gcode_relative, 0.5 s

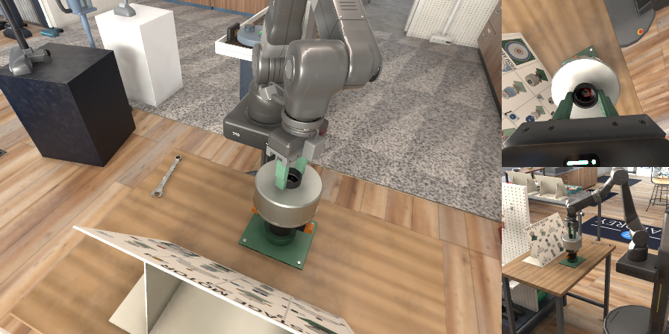R 479 207 208, 1 -1 -100, -93 37 -1, 46. Base. Camera 884 291 614, -67 -28 -69, -42 91 4

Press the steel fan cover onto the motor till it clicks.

G91 G1 X0.4 Y0.3 Z20.2 A0.0 B0.0 C0.0 S65.8
